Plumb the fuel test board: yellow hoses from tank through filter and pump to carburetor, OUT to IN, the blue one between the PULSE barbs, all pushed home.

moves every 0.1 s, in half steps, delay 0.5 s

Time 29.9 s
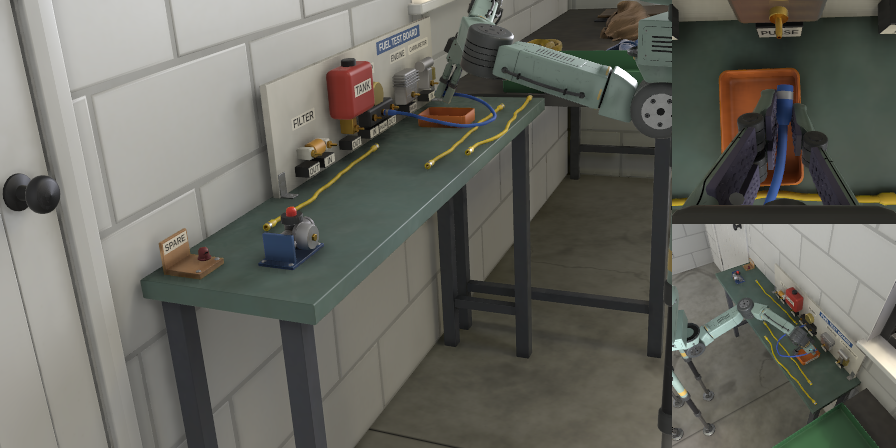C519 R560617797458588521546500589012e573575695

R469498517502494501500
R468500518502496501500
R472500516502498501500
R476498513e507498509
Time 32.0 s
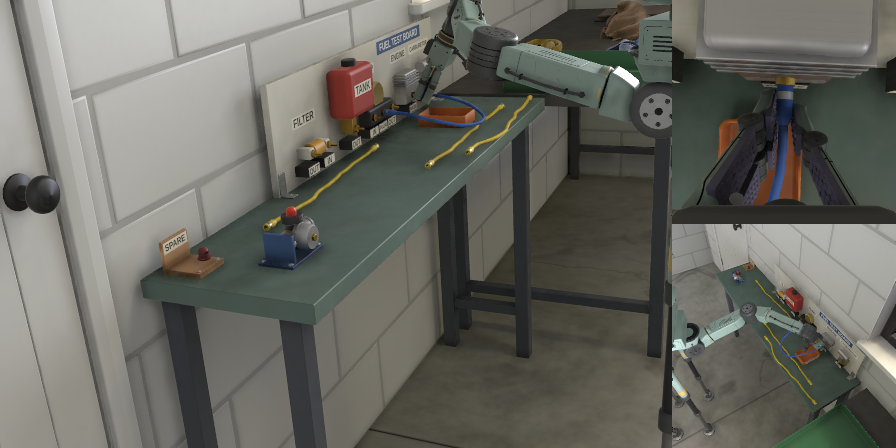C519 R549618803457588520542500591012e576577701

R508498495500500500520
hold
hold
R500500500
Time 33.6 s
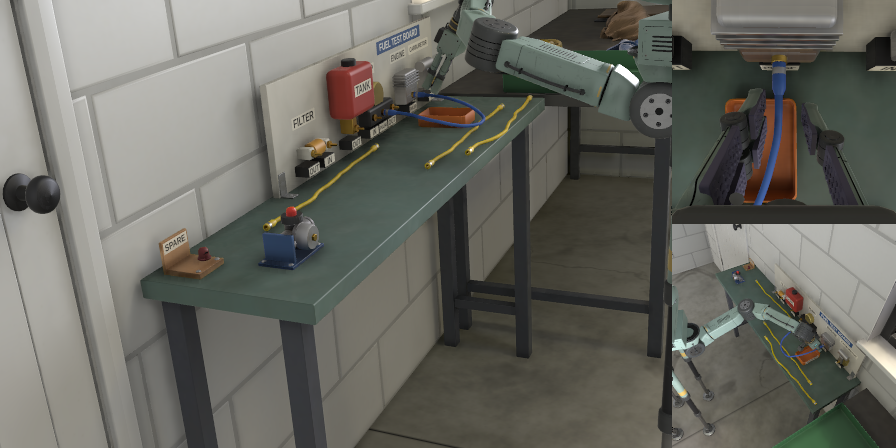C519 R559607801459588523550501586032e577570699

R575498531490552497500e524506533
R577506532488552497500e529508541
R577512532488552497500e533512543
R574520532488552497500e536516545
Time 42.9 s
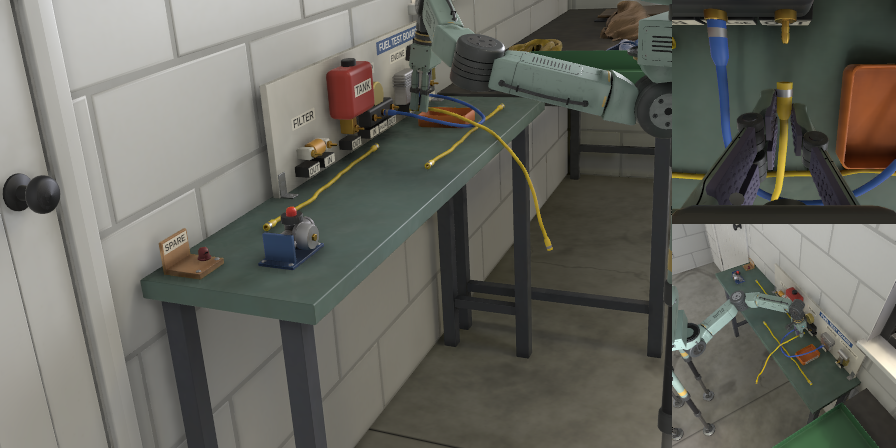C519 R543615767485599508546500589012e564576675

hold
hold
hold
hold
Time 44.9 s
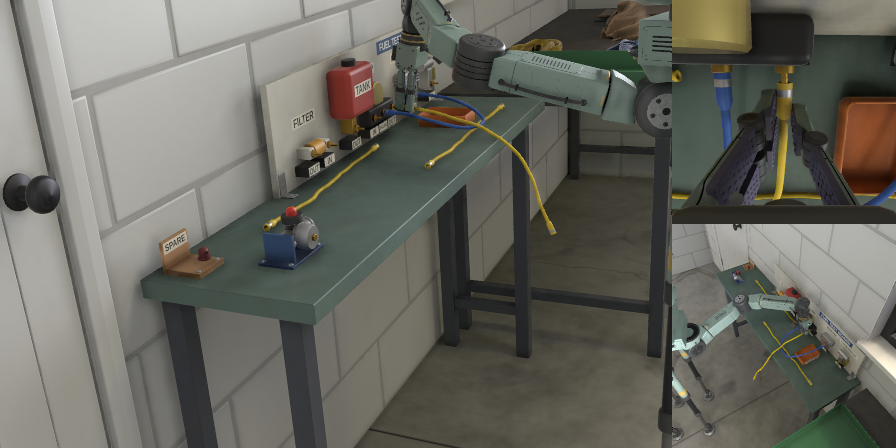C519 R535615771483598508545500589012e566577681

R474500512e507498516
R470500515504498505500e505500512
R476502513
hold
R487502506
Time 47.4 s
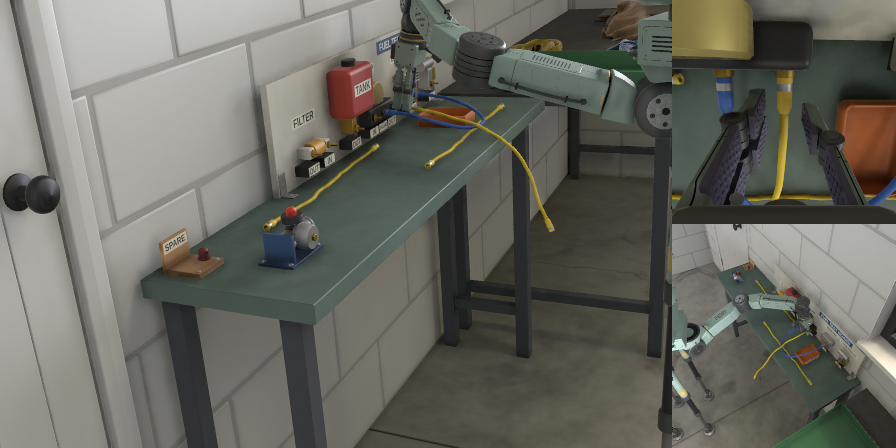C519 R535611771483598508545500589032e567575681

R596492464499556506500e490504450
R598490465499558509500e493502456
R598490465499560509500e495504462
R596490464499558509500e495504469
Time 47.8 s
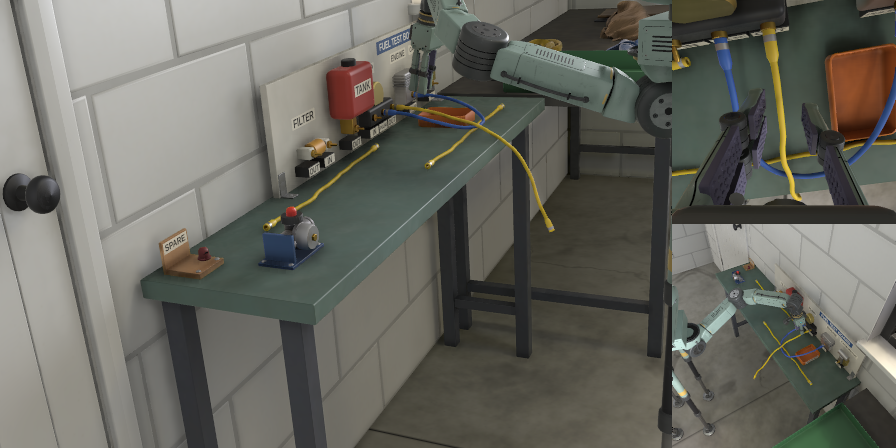C519 R550602765483598514568502574032e565570671

R596490464498558511500e495506476
R598490465500558512500e498506485
R597492467499556513500e499502490
R595490466501556514500e500500496
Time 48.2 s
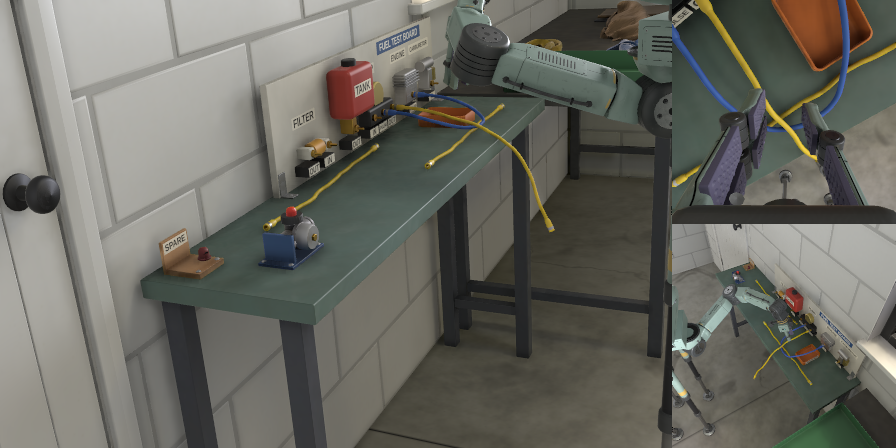C519 R571600758483596521592508539032e564570661

R589490467501552514500e501500503
R577492472500544512500e500500507
R556496480499532509500e502496508
R535498488500522504500
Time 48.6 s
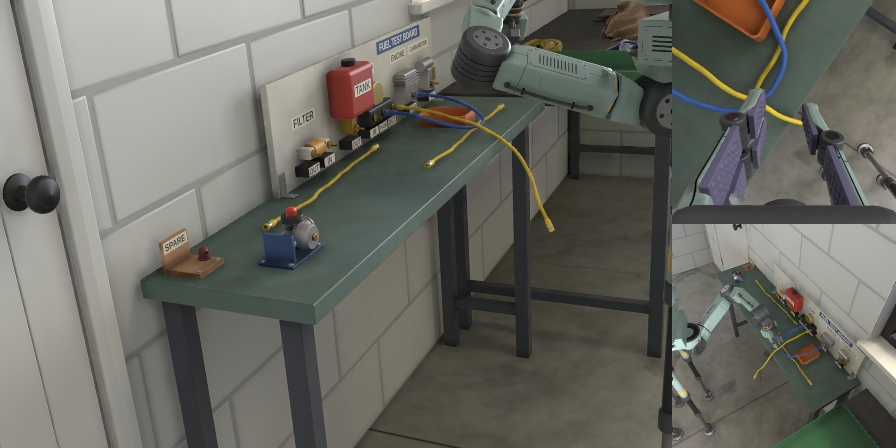C519 R592597750484595528598517499032e564571657

R515498495499510502500
hold
hold
hold
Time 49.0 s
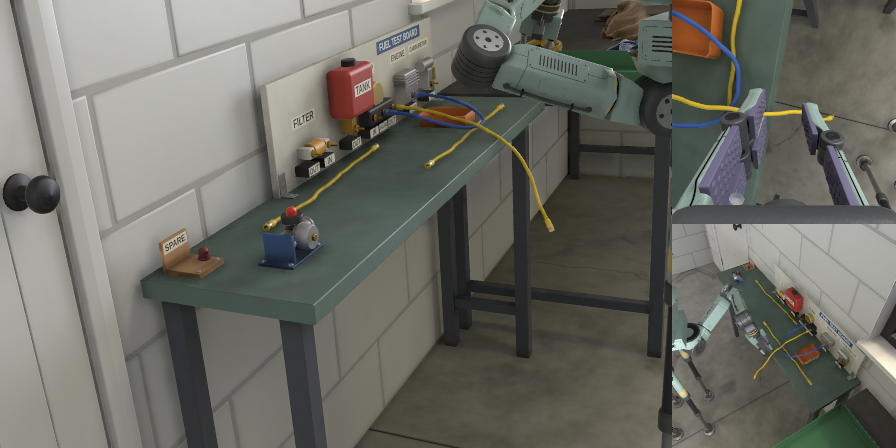C519 R608596744484593534591527468032e564570658

B500499504
B502494516
B505488532
B507483547
B508479558
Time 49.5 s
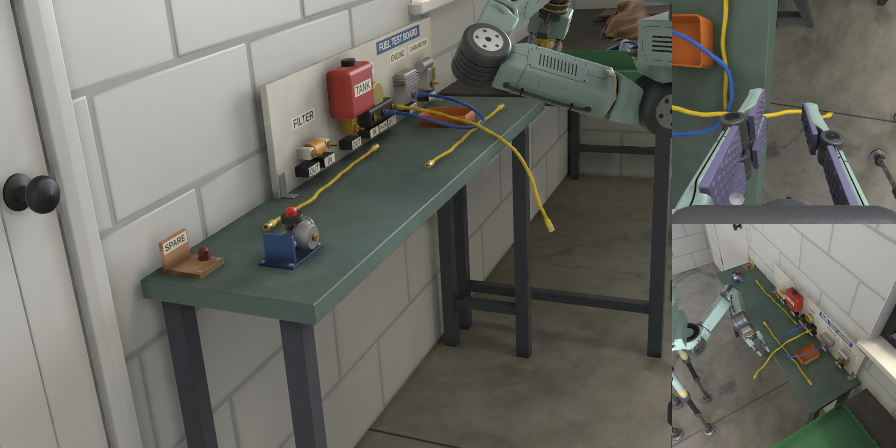C519 R609595744485593534589528464032e564570658

B509477564
B510476566
B510478562
B508481552
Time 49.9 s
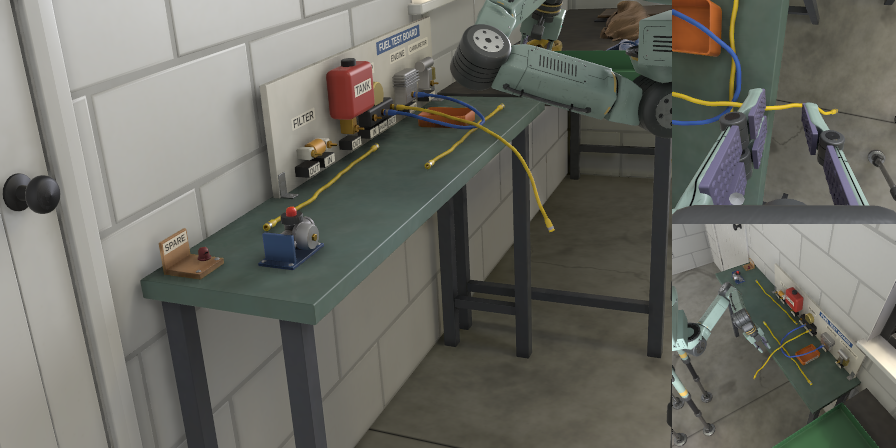C519 R600595741482593533592528472032e562570652

B506486540
R502500501 B503491524
hold
hold
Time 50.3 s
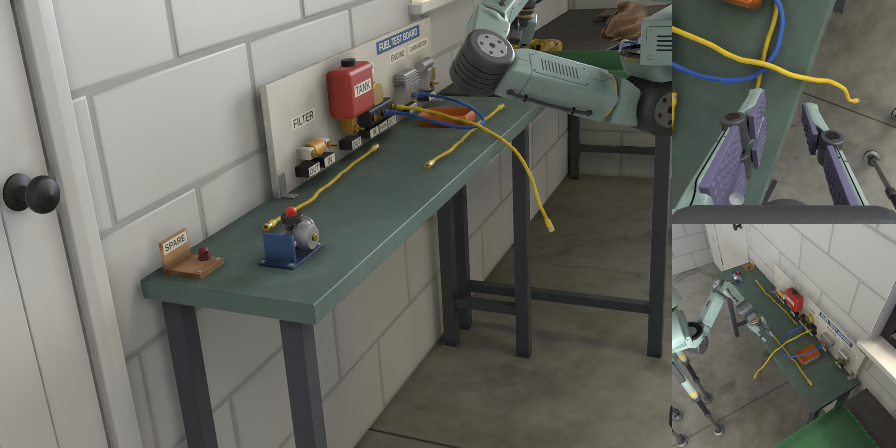C519 R582595732476593529596528490032e561570637

hold
hold
hold
R509502505497508505508
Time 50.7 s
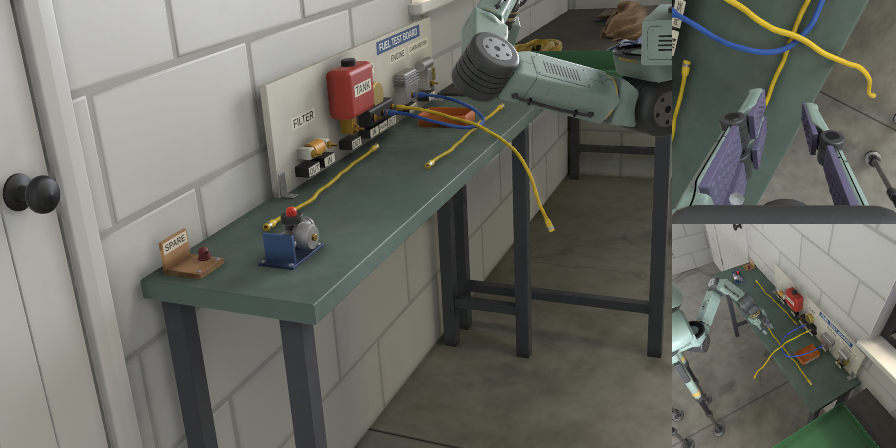C519 R575595727474593527596527498032e562570631

R517506510491516511500
R526510518484526519500
R533512522480534523500
R539512525477540523500
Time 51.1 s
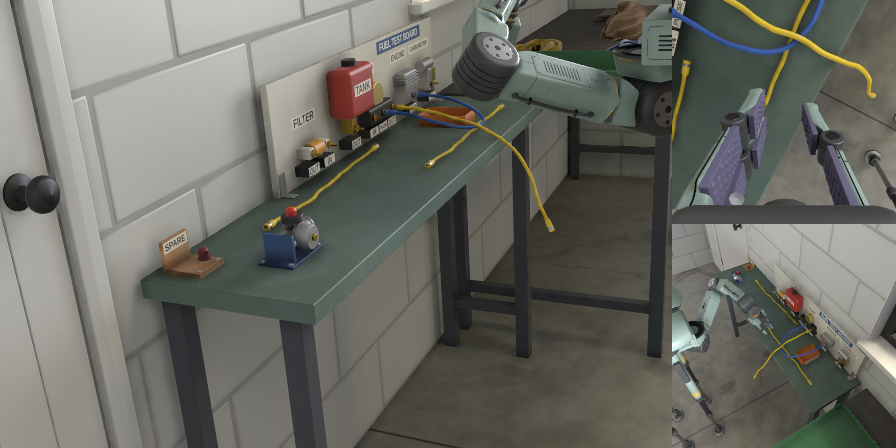C519 R575595727474593527596528497032e562570631

R541514525476540525500
R541518525473540526500e512458565
R542522523472538523500
R545532518471540522500
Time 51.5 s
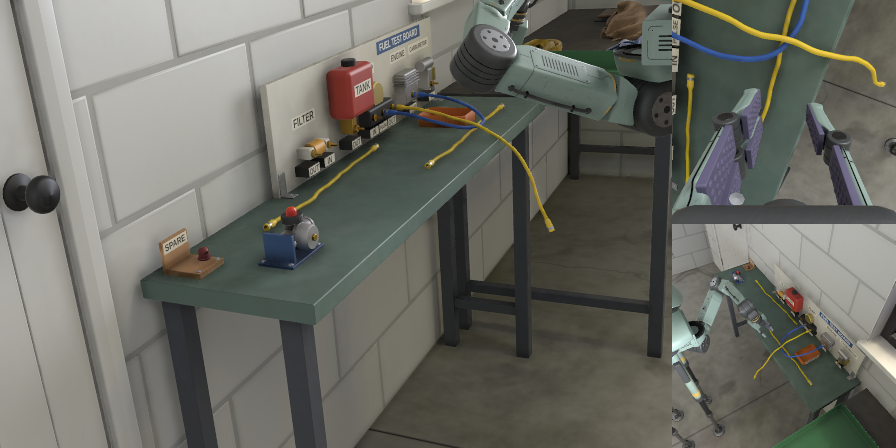C519 R580597731467592522590538477040e561566639

R545542510469540521500
R548556505469538521500
R552568498467536520500e507512595
R556584492465536519500e507526606
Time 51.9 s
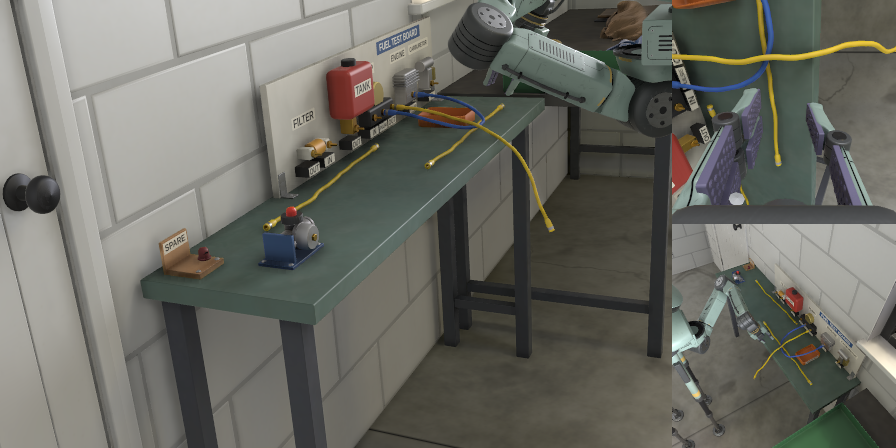C519 R589601736456589516570544444040e564557654

R555598486466536517500e518522606
R554604479467532516500e530516606
R555604474468528514500e535526609
R553606473470526512500e542540613
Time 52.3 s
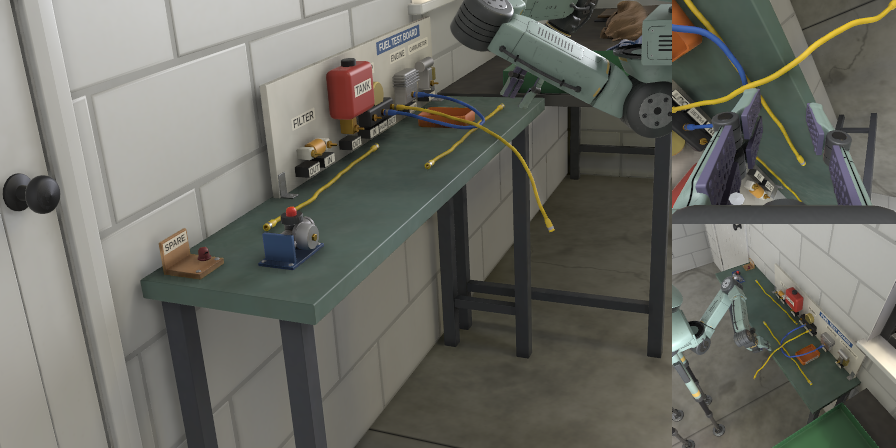C519 R600613737446584509543537418040e566555671

R550606474469526509500e555540612
R551606472469526509500e565550613
R551604472469524509500e570566609
R548600475469522509500e579570598
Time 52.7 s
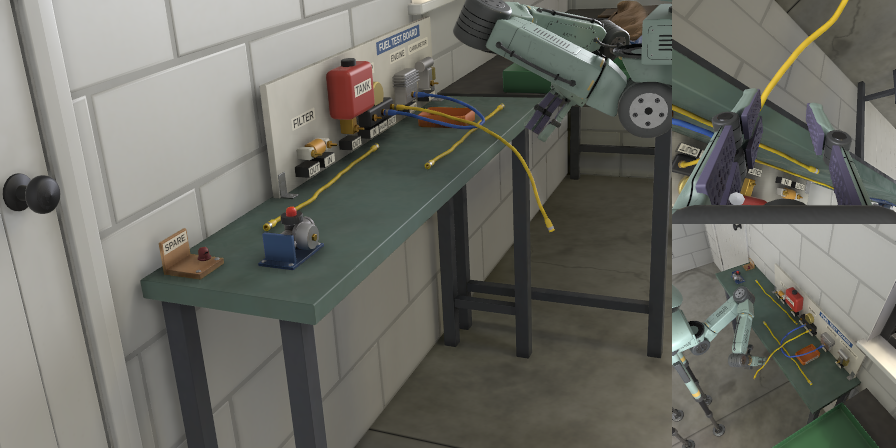C519 R611635733437577503518518403040e572560696

R544592477472520509500e587556584
R536570482478516506500e574532560
R524548487485512502500e550524537
R513524494491506499500e521516515
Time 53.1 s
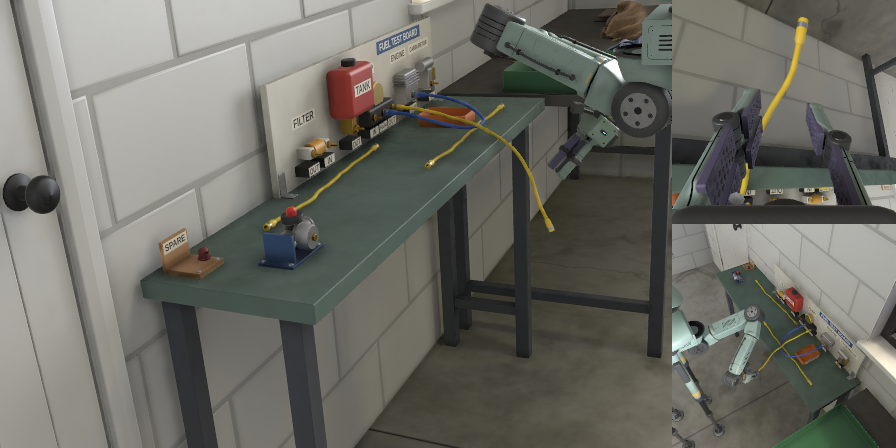C519 R622658728430571498498495400040e586572720

R505508499
R500500500
hold
hold
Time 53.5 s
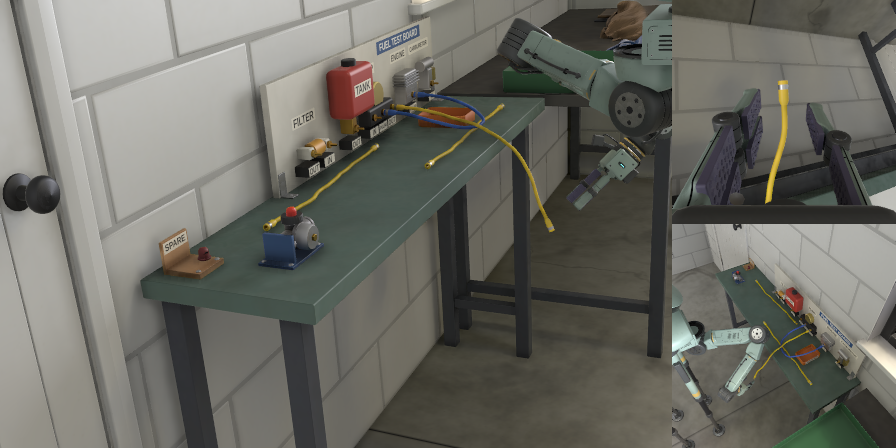C519 R630674724425566495487478403040e602581735

hold
R482502503502494497500
R462502505505488491492
R441504509507482488500
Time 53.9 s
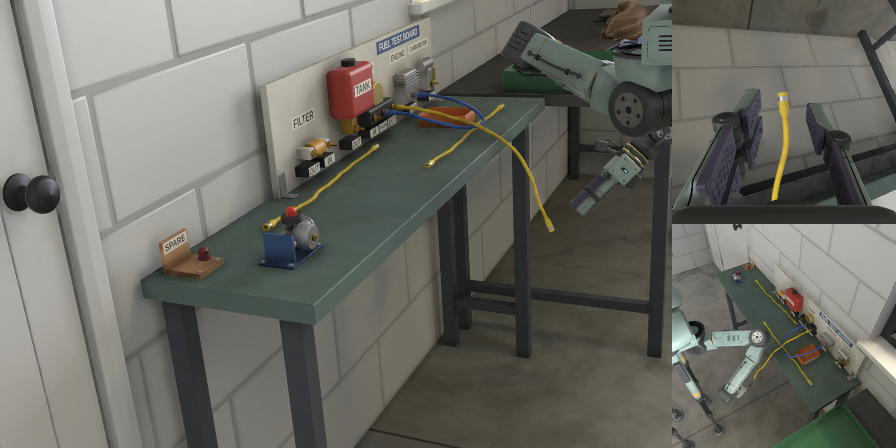C519 R630675723426567494486477404040e602582735

R434508510509482489500e428470441
R439512505507488492500
R456514499502496497500
R478508498
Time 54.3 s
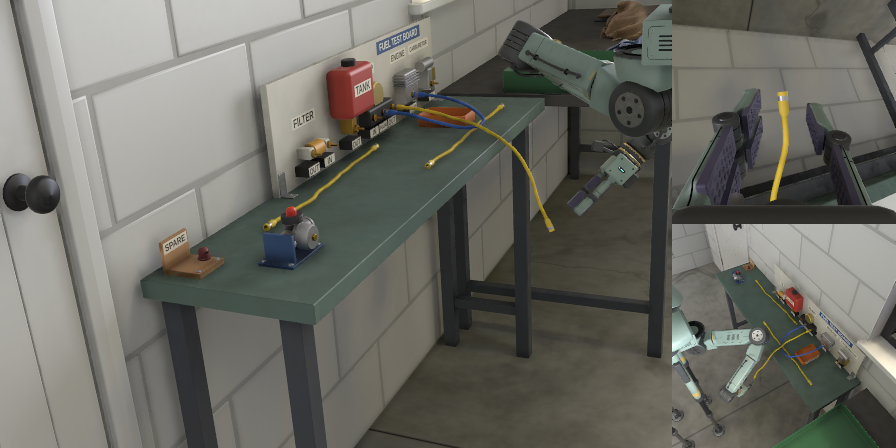C519 R626675724428569492490479403040e596580731

R493502500500500500500
hold
R500500500
R498502499
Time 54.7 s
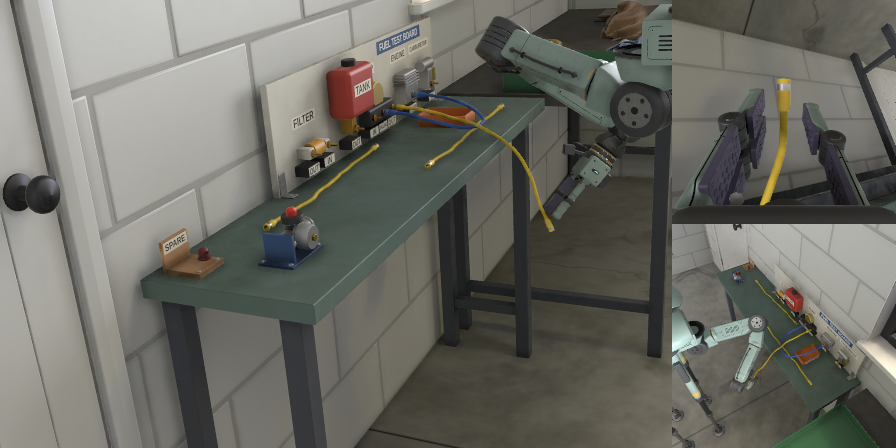C519 R614677725434574489498483401032e584576721

R494508499500498500500
R488512497
R485514498499498497500
R488514497499498497500
R494510499
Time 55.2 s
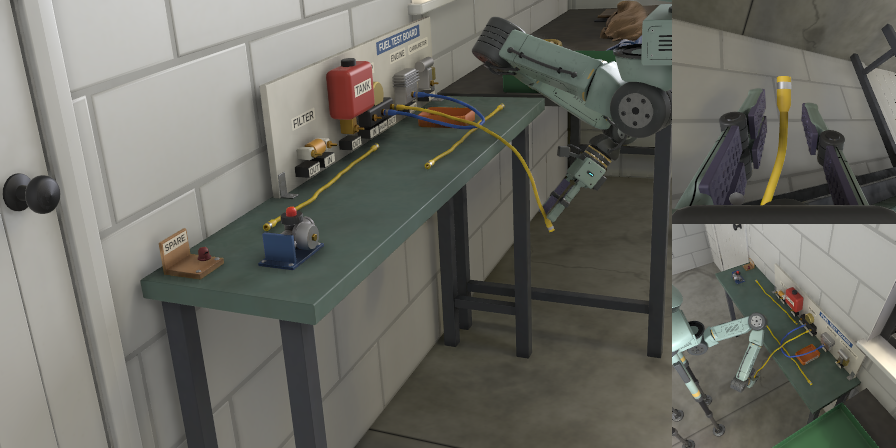C519 R613678725434574489498483401032e584576720

hold
hold
R500498500500500500468
hold
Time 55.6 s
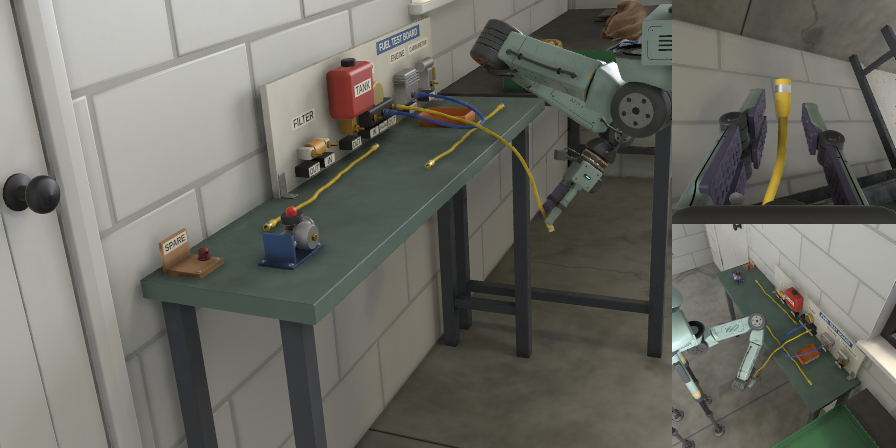C519 R610680725434575488499483402032e581578719

R500500500
hold
hold
hold
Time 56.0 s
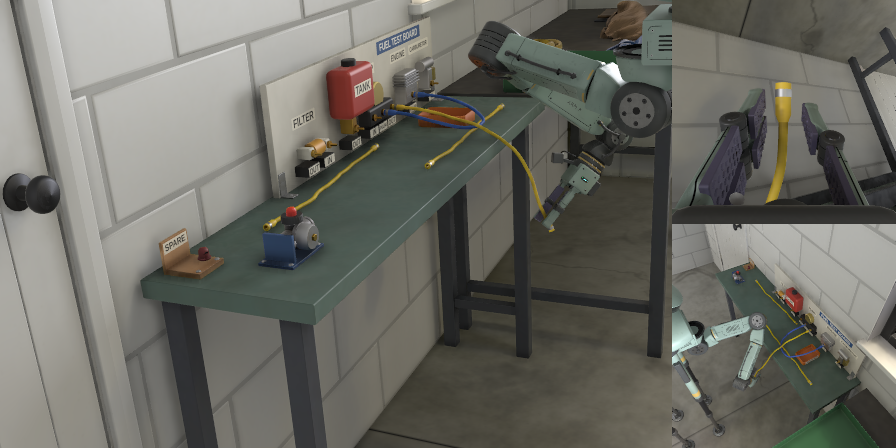C519 R610681724435575487499483402032e581578719

hold
hold
hold
hold
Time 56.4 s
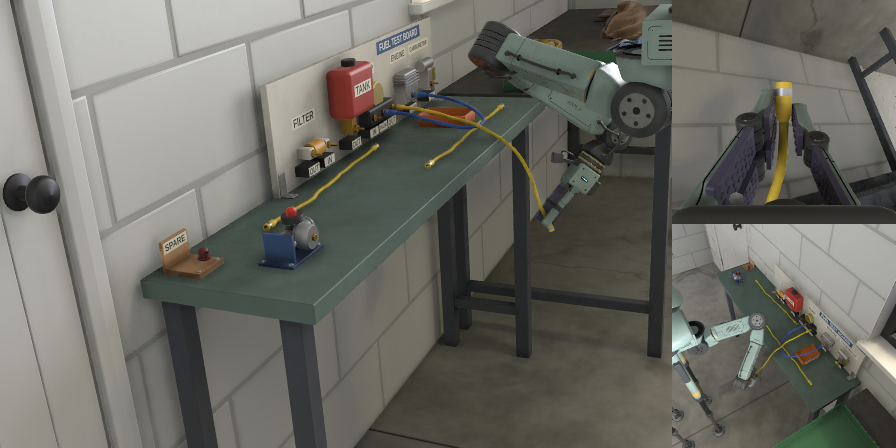C519 R610681724435575487499483402013e581578719

R502486513508494495500
R506468529516490489500e471482462
R508448545526484483500e452480439
R510436557532478477500e451476429
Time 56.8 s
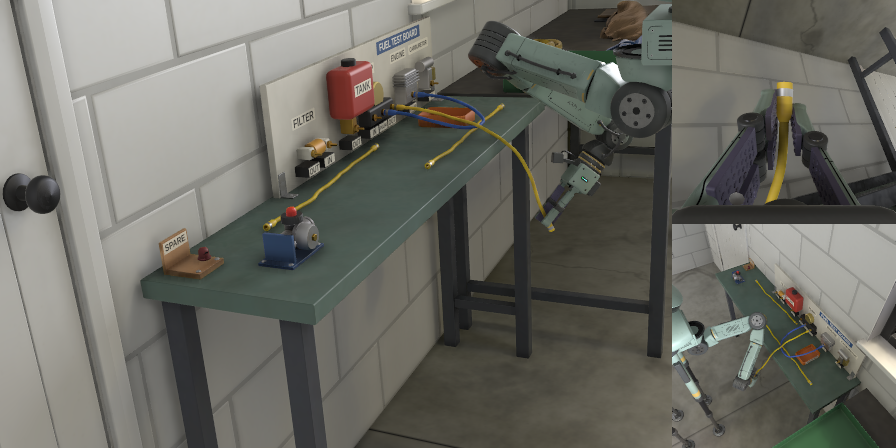C519 R610681724435575487499483402012e581578719

R511426567537474473500e445492421
R512424570535472472500e450498424
R512424570535470469500
R513422573533470468500
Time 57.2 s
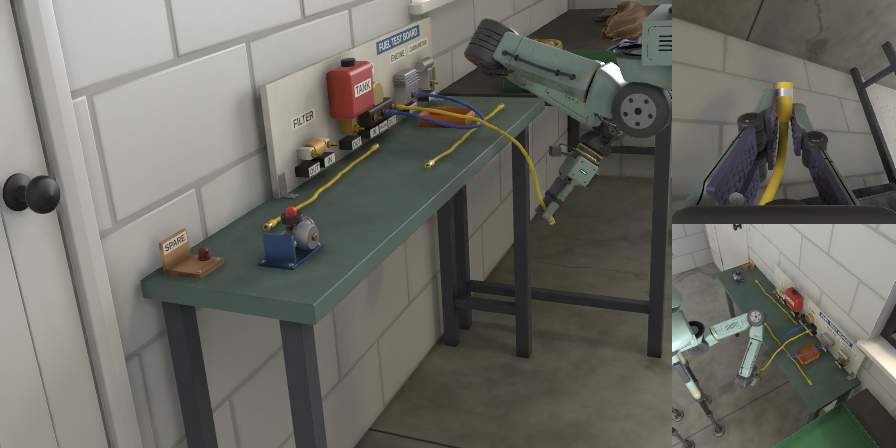C519 R611675730441580491505493400012e576575712

R513420573531470467500
R512422570529468466500
R512422570528468465500e483506466
R512424570526468464500e488508477
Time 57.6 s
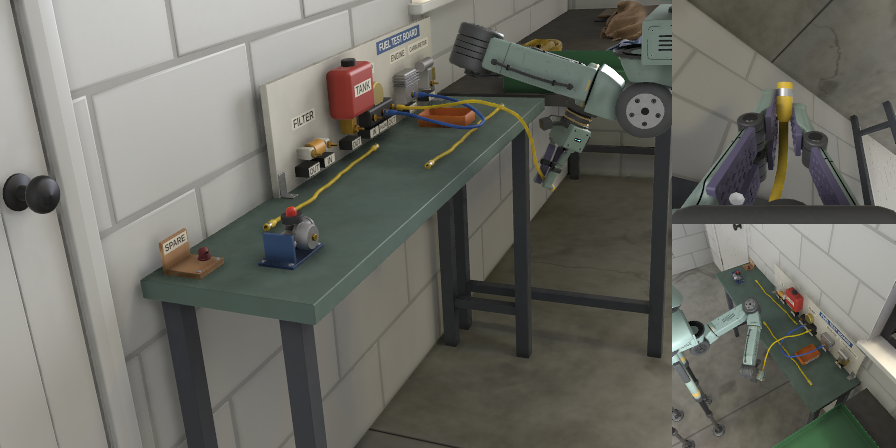C519 R614658745460592504527516405012e566573696

R514422571522468462500e491512488
R513422573521466461500e493516496
R505428573517464464500e499512506
R500432574513460466500e502510515
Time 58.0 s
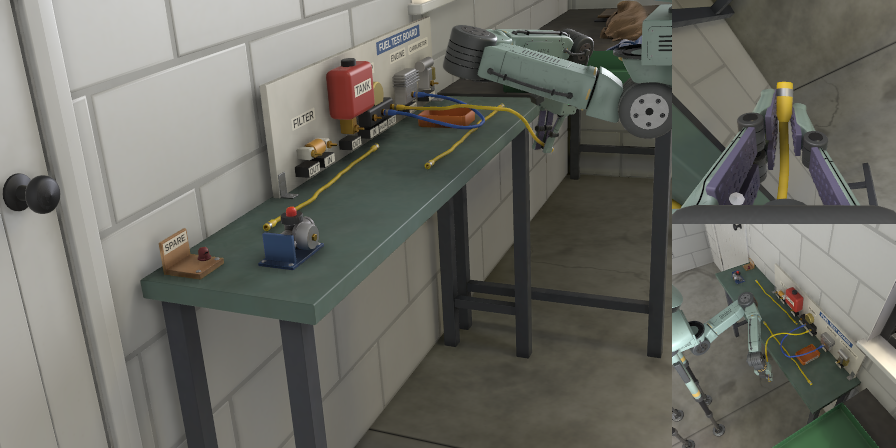C519 R616641760481597518554525419012e562573687

R493440575511456469500e508500521
R486450571506452474500e512492526
R478460568502450480500e518484532
R472470567499448486500e524480538
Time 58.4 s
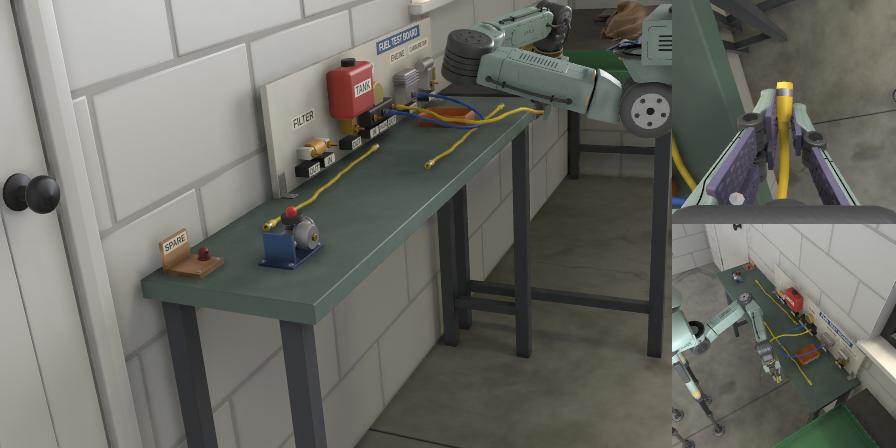C519 R619624775502595530578517440012e561576687

R466484561497448493500e529476538
R459492557495446497500e532474540
R453498556495444501500e535474542
R453500551495446504500e534492548
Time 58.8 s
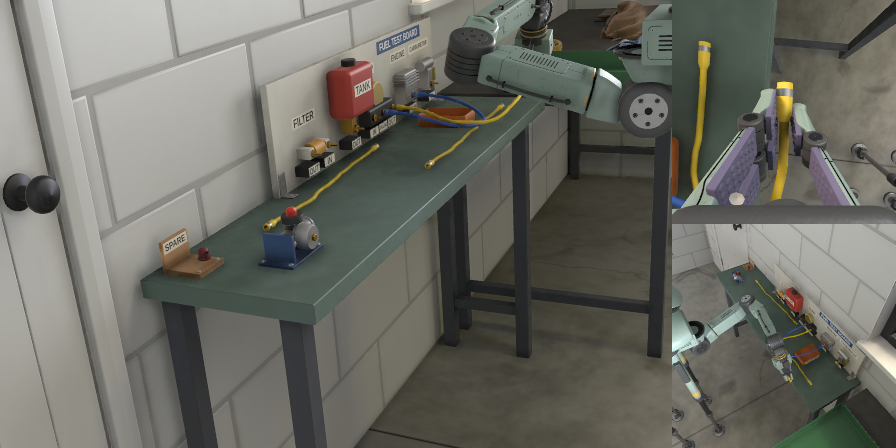C519 R616613791509593537596502472012e564574693

R453502551497446505500e534506553
R453504551499446506500
R453504551502444508500
R453502551504444509500
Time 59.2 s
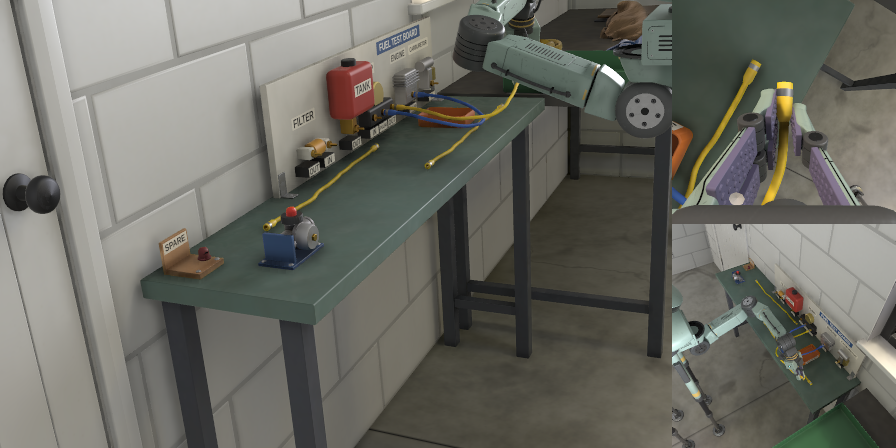C519 R607611804498594535599497512012e571570702

R450504549506446510500
R445508546508448510500
R436518537510452511500e534508532
R432528525510458511500e522512522
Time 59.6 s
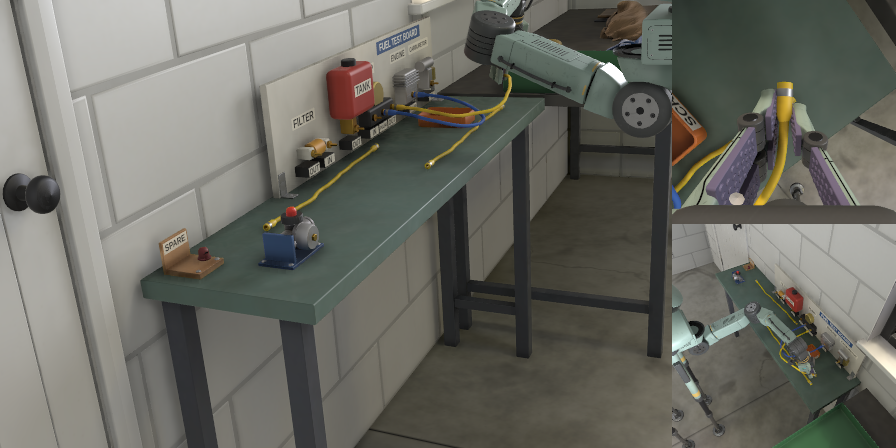C519 R597611815482594529586501551012e579570713

R440526515509468508500e510514515
R454520510506476506500
R475510504504488505500
hold
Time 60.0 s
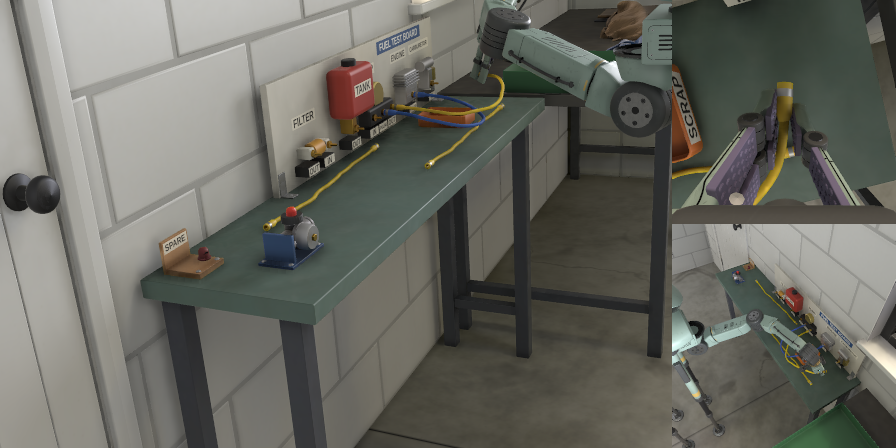C519 R585613825466591523560502580012e588571723

R498502499500500500500
hold
hold
R485500510501498503500
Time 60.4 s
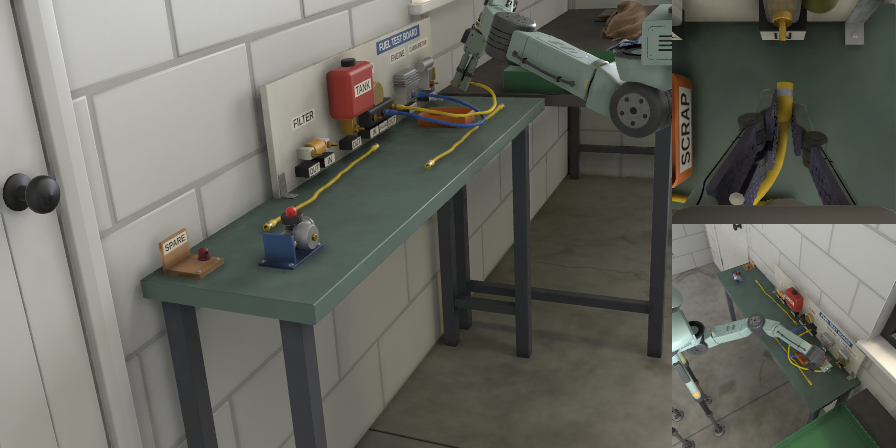C519 R575617827458588521545500589012e590574725

R469500517501496503500
R465500519
R472498516502498501500
R477498512
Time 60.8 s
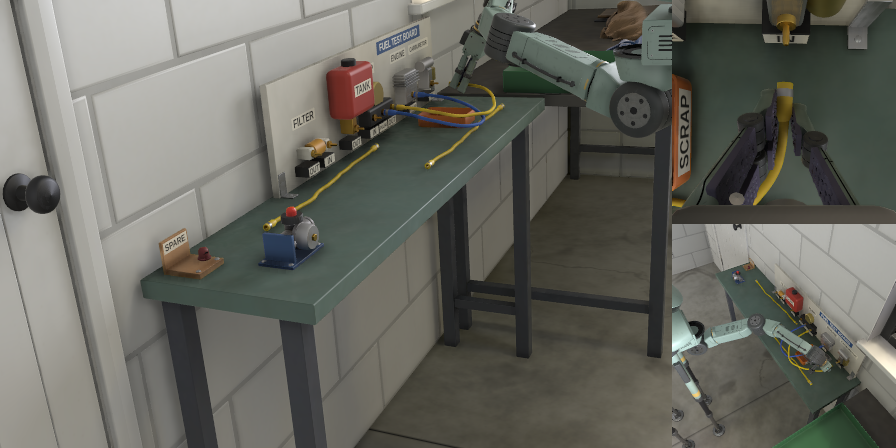C519 R575618827458588521545500589012e590574725

R479500511
R487502506
hold
hold
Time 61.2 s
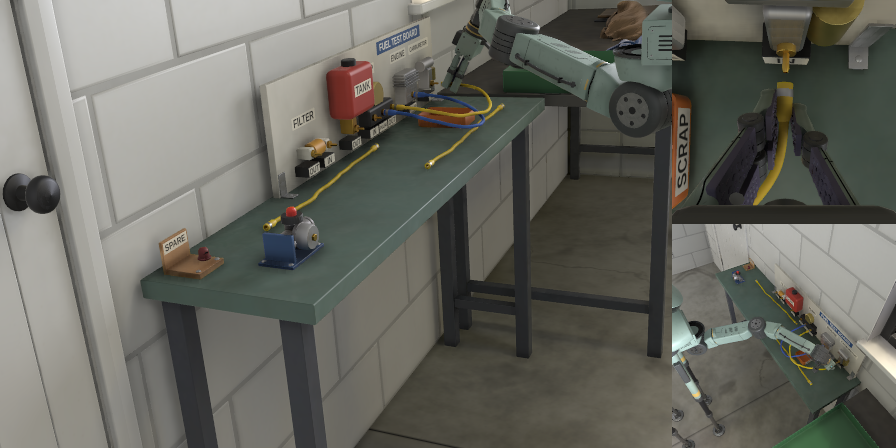C519 R569617830457588520543500590012e594576728

R484500507
R476500513
R472500516
R468502518
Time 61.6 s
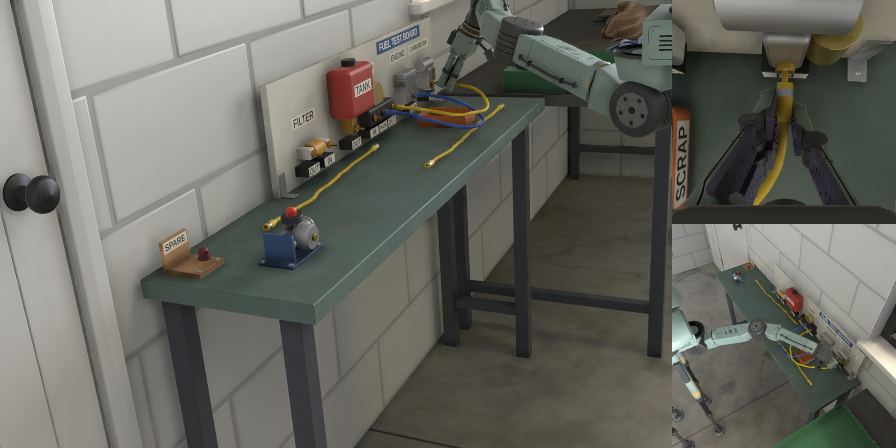C519 R567617832457588520543500590012e595577730

R472502516
R476502513
R483502509
R492502505
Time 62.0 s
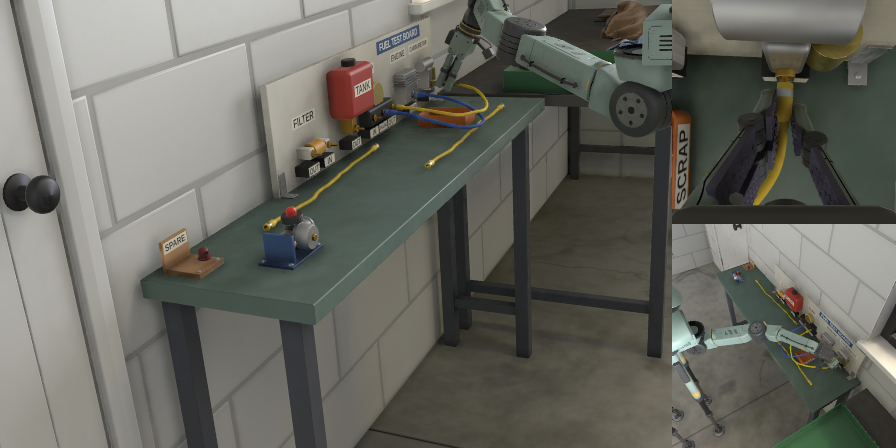C519 R565617832458589519542501591012e599578732

R499502502
R505502499
R505500499
R505500499
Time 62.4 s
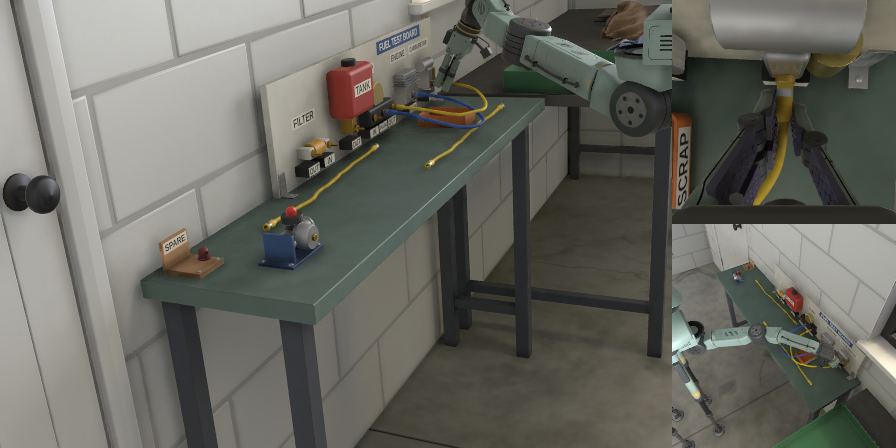C519 R565617833458589519542501591012e600579733

hold
hold
R505500499500500500521
hold
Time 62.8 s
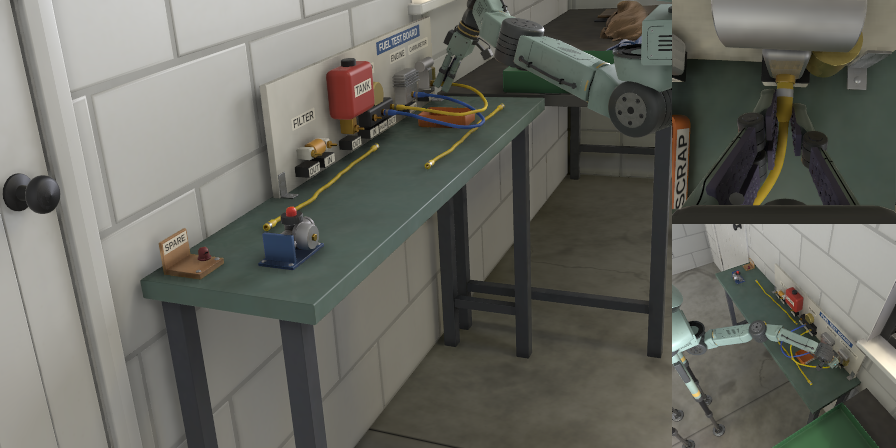C519 R565617832456587521543500591012e596578731

hold
hold
hold
hold
R507490497e500486496
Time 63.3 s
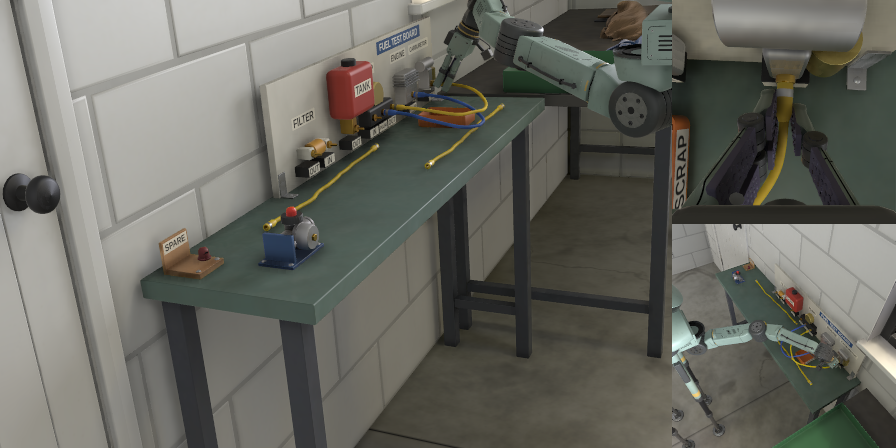C519 R565618832456587521543500590015e596578730

R520472491
R526452471502496497500
R524444444508490491500
R510448417513480482500
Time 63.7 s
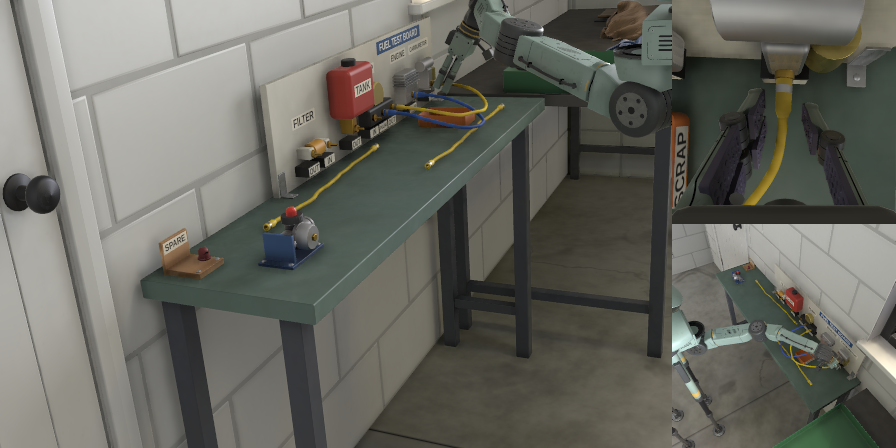C519 R566617832456587521543500590033e596578730

R494458396517472475500
R482468385519468472500e404494387
R477474382518466474500e415502384
R475478382515464474500e432500387
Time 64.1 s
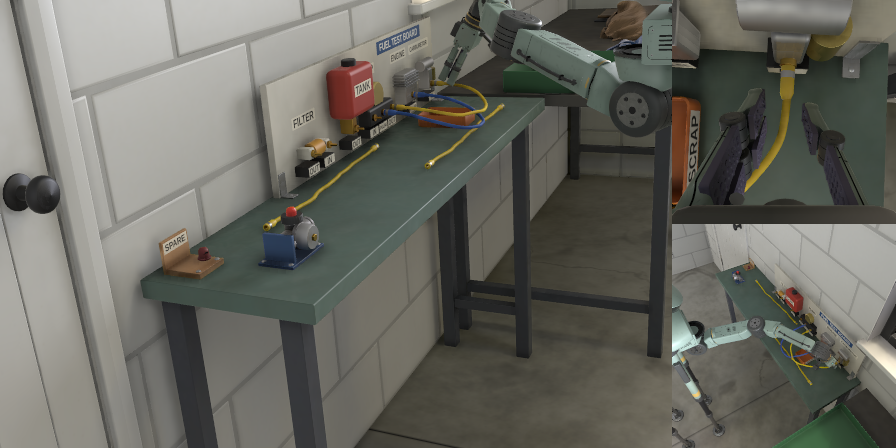C519 R570609826458588522540496592033e590571724

R475480382512462477500e444500390
R471486380508460479500e455502392
R470494382506460482500e466502396
R467498380504458486500e473504393
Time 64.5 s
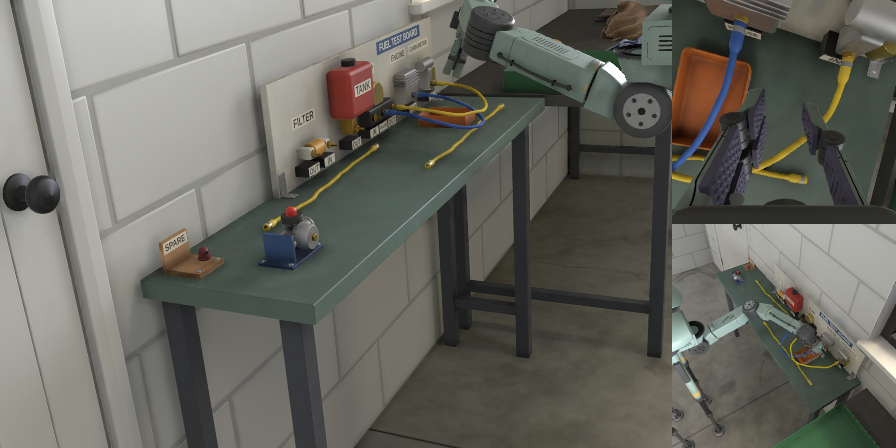C519 R568601803468591527517478596033e571568701

R466498382503460488500e481504398
R466502382500458488500e488504400
R466508382500458488500e495506404
R467514380495456488500e504494403
